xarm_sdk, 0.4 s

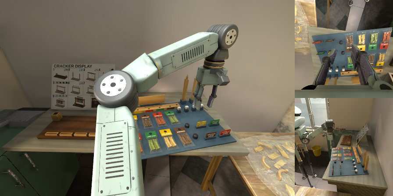R 629 -326 235, 0 0 -100, 10 100 0, 44. Base. Head -11 29. Camera 243 -17 505, 86 -17 -49, -19 -98 0
arm.set_servo_cartesian([628.9, -325.8, 234.6, -179.9, 0.1, 174.5])
arm.set_gripper_position(309)
base.move(0.0, 0.0, 0.0)
head.move(-11.0, 29.4)

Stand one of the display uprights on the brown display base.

arm.set_servo_cartesian([630.8, -325.9, 232.9, -179.9, -0.1, 174.5])
base.move(78.6, -23.9, 2.3)
